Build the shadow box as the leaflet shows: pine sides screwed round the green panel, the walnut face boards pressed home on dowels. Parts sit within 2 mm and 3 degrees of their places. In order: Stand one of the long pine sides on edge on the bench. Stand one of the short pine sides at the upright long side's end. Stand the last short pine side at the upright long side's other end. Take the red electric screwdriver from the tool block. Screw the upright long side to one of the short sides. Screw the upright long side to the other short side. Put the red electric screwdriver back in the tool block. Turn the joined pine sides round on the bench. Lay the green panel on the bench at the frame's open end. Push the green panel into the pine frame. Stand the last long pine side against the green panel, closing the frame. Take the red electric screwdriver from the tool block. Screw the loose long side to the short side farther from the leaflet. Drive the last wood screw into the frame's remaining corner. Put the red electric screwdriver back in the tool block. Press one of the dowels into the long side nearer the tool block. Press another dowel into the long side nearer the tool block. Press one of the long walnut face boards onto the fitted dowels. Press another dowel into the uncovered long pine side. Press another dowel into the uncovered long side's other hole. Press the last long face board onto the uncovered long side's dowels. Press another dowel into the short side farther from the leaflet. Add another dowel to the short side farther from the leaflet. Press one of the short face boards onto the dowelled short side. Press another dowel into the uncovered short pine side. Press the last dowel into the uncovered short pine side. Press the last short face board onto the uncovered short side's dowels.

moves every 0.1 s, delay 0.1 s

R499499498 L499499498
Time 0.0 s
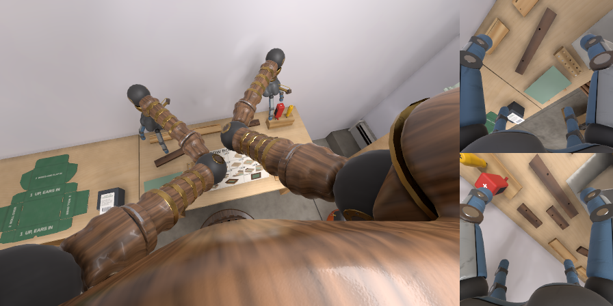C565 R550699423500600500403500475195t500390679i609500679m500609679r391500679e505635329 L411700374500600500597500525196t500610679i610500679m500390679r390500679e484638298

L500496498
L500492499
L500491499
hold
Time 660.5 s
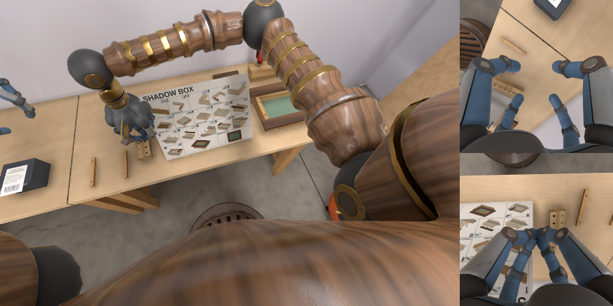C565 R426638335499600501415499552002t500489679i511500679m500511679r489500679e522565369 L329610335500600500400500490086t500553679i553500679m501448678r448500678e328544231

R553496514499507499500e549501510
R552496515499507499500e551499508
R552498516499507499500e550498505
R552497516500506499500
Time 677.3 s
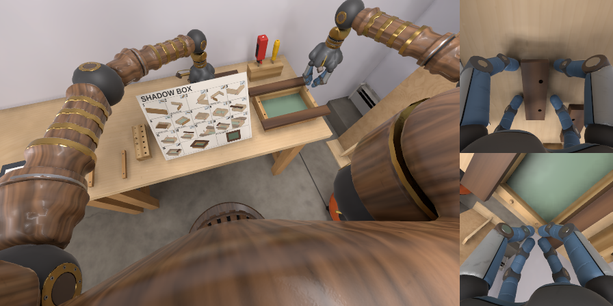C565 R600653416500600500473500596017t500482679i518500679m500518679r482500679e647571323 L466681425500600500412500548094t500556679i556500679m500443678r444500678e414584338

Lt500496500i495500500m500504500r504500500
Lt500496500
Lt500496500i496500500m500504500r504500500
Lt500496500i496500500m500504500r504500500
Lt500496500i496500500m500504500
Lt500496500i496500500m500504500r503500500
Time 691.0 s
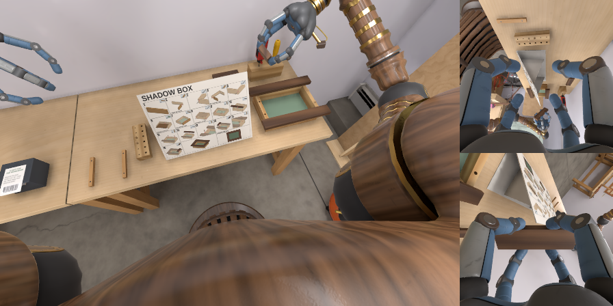C565 R540608401433565464435426486065t500459678i540498678m498543678r457503678e630597337 L355599352544590503424536554087t500553679i553500678m500447679r447500679e328565249

R547520505511488490500e519461497 L466507475498496519500e497466476
R547519505512489490500e518461495 L465506475498496518500e499465476
R546518505512489490500e514467494 L465506475498497518500e501475479
R545519505512489490500e512469494 L467507476498497517500e501483482
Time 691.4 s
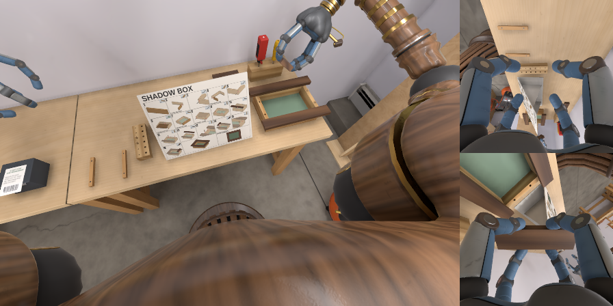C565 R558616403447578466430438466065t500459678i540498678m498543678r457502678e637584334 L341602343521598502414517549087t500553679i553500678m500447679r447500679e326554240

R543519505512489490500e511475493 L471506480498497515500
R543519505512489490500e509486492 L478505484498498512500
R541519504511489490500e508494491 L489502491499499507500
R539518503511489490500e508497490
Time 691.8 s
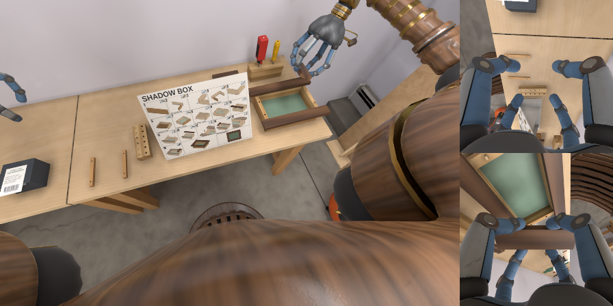C565 R580627406467591474431458442065t500459678i540498678m498543678r457503678e644574329 L328605335500600500411500545087t500553679i553500678m500447679r447500679e327547231

R536517503512488490500e509497488 L500499499
R533517501512488491500e510498486
R529516500511489491500e510500485
R526516499511489491500e510501484
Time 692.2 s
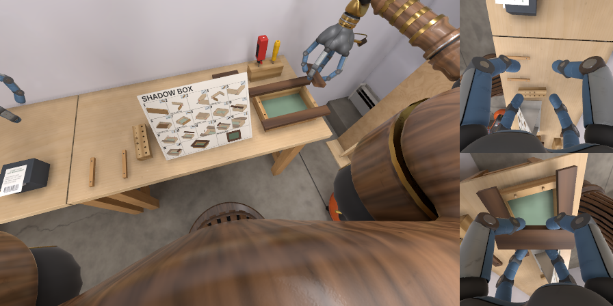C565 R594635408481597484437476426065t500459678i540498678m498543678r457503678e647574324 L328605335500600500411500545087t500553679i553500678m500447679r447500679e327547231

R523520498512489491500e510501484
R520524498511490491500e509507483
R514531498508492493500e504514489
R508535498505495496500
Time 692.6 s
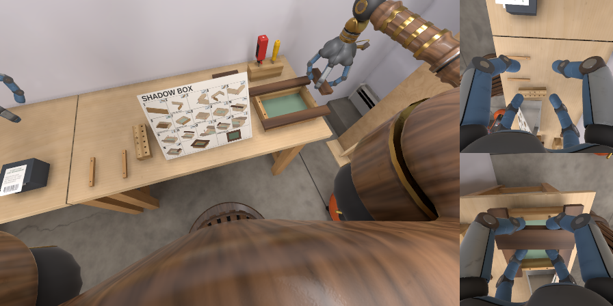C565 R605647408497600499449498414065t500459678i540498678m498543678r457503678e652577315 L328605335500600500411500545087t500553679i553500678m500447679r447500679e327547232

R503531499e497524497
R501523499e496521500
R500512499
hold
